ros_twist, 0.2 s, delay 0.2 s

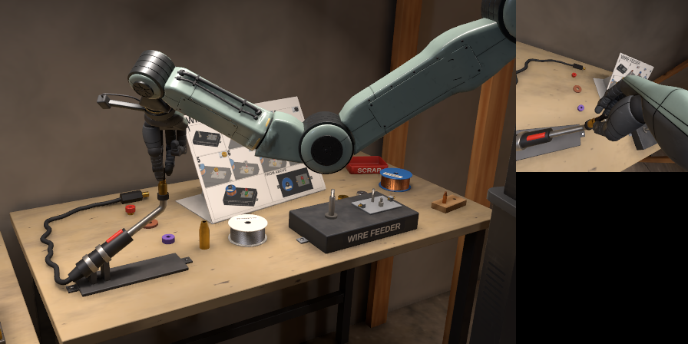R 396 595 238, 0 0 -100, 94 -33 0, 17, tips 19 38 148, 31 74 150, 8 74 150, -13 48 79. Base. Camera -801 703 675, 91 -24 -35, -25 -97 2

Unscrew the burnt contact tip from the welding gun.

twist: {linear: {x: 0.000, y: 0.000, z: 0.000}, angular: {x: 0.00, y: 0.00, z: 0.00}}
gripper: {position: 0.011}
thumb: {thumb_x: 0.000, thumb_y: 0.017, thumb_z: 0.003}
index: {index_x: 0.000, index_y: -0.025, index_z: 0.000}
middle: {middle_x: 0.005, middle_y: -0.023, middle_z: 0.000}
ring: {ring_x: 0.000, ring_y: 0.000, ring_z: 0.000}
cmd_vel: {linear: {x: 0.000, y: 0.000}, angular: {z: 0.00}}
